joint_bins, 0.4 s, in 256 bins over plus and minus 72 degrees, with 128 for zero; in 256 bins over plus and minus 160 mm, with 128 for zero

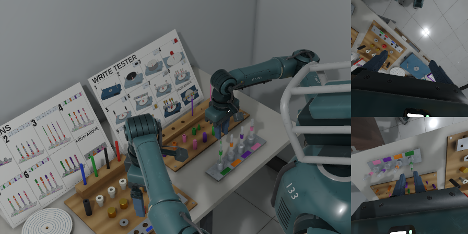R joints 71 76 -64 123 -90 98 -103, 362 -326 1014, 0 0 -100, 51 86 0, 22. L joints 126 27 -102 87 -58 97 -122, 453 110 1203, 0 0 -100, 0 100 0, 110. Torso joints 425. Base. Camera 144 819 2134, 23 -71 -67, -96 -27 -4

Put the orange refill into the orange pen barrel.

128 138 133 106 129 130 106 51 128 128 128 128 128 128 128 255 128 128 128 128
